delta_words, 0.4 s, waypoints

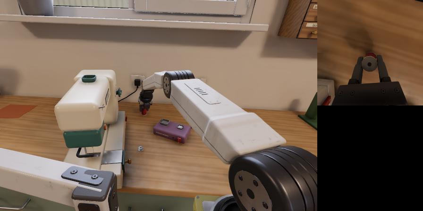R -67 451 828, -14 90 40, 95 0 32, 29. Camera 1348, 2 46 89, 100 -3 0

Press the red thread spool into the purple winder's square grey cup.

R right 1 up 8 tipaway 0 close 29
